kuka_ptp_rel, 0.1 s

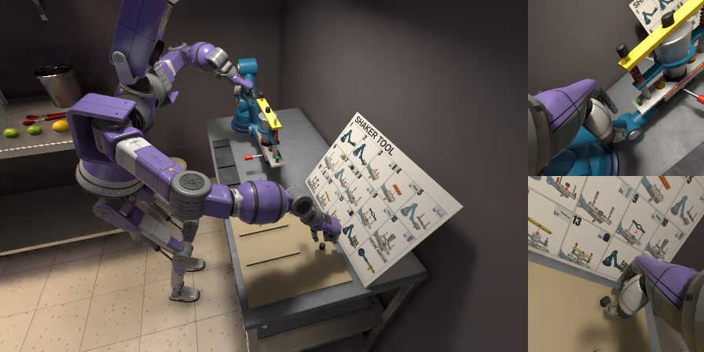R joints 103 42 -95 59 71 -39 28, 684 -311 61, 0 0 -100, 100 -1 0, 19, tips 15 23 124, 15 70 125, 7 44 74, -10 41 65. L joints 131 91 -94 139 68 -75 56, 404 301 247, 0 0 -100, -100 -8 0, 22, tips 15 -21 124, 15 -72 126, 6 -43 74, -10 -40 66. Torso joints 433. Base. Camera 490 -841 796, 0 76 -65, 100 0 -1

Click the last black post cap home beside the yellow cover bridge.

R: PTP_REL {A1 -1.04, A2 -0.67, A3 0.15, A4 -1.27, A5 -0.01, A6 0.97, A7 -0.39}
R: GRIP(19.0)
L: GRIP(22.1)
